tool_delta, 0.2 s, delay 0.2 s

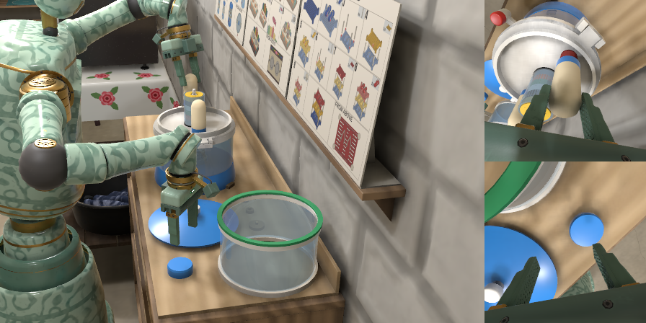R -117 755 1195, 1 100 1, -42 1 -91, 71. L -138 570 1698, 23 94 -25, 74 0 67, 39. Base. Camera 848, 1 44 90, 100 -2 0

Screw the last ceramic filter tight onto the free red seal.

R512539528500500505500 L500499499500500499490 B500500500
